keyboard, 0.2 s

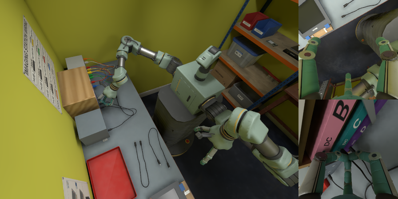R -251 826 516, -53 79 -30, 69 61 39, 1, tips 0 -7 130, 8 4 133, -8 4 133. L 316 588 173, 0 100 0, -50 0 87, 142, tips 0 82 147, 71 -41 147, -71 -41 147. Base. Camera 1714, 7 82 56, 100 -9 0

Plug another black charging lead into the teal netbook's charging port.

R> a3 r1 s1 x1
